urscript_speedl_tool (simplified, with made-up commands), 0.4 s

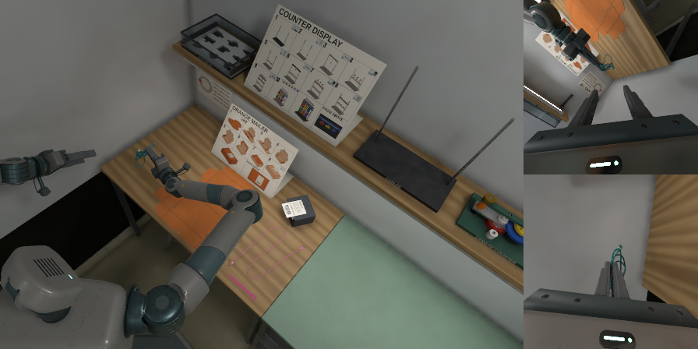R -361 1234 943, -59 16 79, 9 99 -13, 5. L -538 1089 785, 45 57 69, -77 64 -3, 60. Base. Camera 2308, 9 82 57, 99 -11 0

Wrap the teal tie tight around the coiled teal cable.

right: speedl(in_tool([0.049, 0.128, 0.125, -0.57, 0.03, 0.00]), a=5)
right: rq_move(255)
left: speedl(in_tool([0.087, 0.114, 0.006, -0.92, 0.85, 0.31]), a=5)
left: rq_move(136)
set_base([0.000, 0.000, 0.000])
